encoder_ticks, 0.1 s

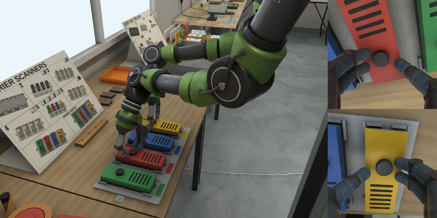R joints -3 9 69 38 -85 76, 493 -135 58, 1 -2 -100, 19 -98 3, 33, tips 0 -26 145, 12 25 147, -12 25 147. L joints -30 13 63 -38 -84 -75, 495 57 58, 0 -3 -100, 37 93 -3, 33, tips 0 26 146, 12 -24 147, -12 -25 147. Torso joints 816. Base. Camera 173 670 623, 28 -81 -52, -95 -32 0
2013,2150,2830,2484,1085,2914,33,0,-26,145,12,25,147,-12,25,147,1709,2196,2769,1613,1097,1195,33,0,26,146,12,-24,147,-12,-25,147,816,0,0,2048

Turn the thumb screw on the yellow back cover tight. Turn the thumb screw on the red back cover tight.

1992,2219,2738,2384,901,2614,33,0,-26,145,12,25,147,-12,25,147,1729,2271,2662,1718,921,1497,33,0,26,146,12,-25,147,-12,-25,147,816,0,0,2048
